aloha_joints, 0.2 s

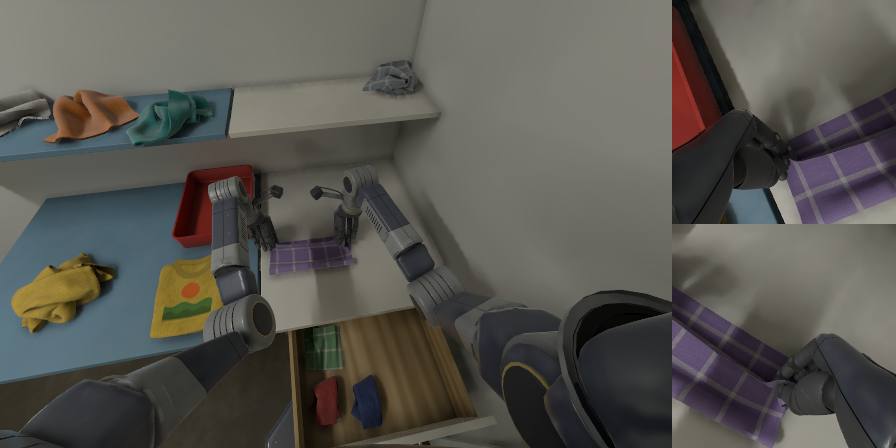R joints 6 41 -27 60 22 -89 22, 541 -105 792, -51 15 -85, 86 1 -52, 0, tips 15 48 122, 22 54 126, 3 52 126, -13 48 122, -28 50 109. L joints -22 45 33 54 -13 -88 2, 560 97 790, -50 -21 -84, -86 0 51, 0, tips 14 -54 120, 23 -56 127, 4 -40 121, -13 -48 122, -28 -50 109. Torso joints 586. Base. Head -10 52. Camera 113 -18 1440, 60 -10 -79, -17 -98 0
[-0.380, 0.786, 0.582, 0.949, -0.220, -1.529, 0.036, 0.00, 0.014, -0.054, 0.120, 0.023, -0.056, 0.127, 0.004, -0.040, 0.121, -0.013, -0.048, 0.122, -0.028, -0.050, 0.109, 0.112, 0.715, -0.468, 1.049, 0.388, -1.556, 0.379, 0.00, 0.015, 0.048, 0.122, 0.022, 0.054, 0.126, 0.003, 0.052, 0.126, -0.013, 0.048, 0.122, -0.028, 0.050, 0.109, 0.586, 0.000, 0.000, 0.000, -0.174, 0.906]

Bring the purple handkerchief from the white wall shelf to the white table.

[-0.374, 0.799, 0.578, 0.936, -0.224, -1.530, 0.038, 0.20, 0.015, -0.026, 0.124, 0.022, -0.068, 0.126, 0.003, -0.068, 0.127, -0.013, -0.072, 0.123, -0.029, -0.072, 0.110, 0.108, 0.729, -0.465, 1.034, 0.391, -1.556, 0.377, 0.19, 0.015, 0.025, 0.125, 0.022, 0.066, 0.126, 0.004, 0.067, 0.126, -0.013, 0.071, 0.123, -0.028, 0.070, 0.110, 0.586, 0.000, 0.000, 0.000, -0.174, 0.906]
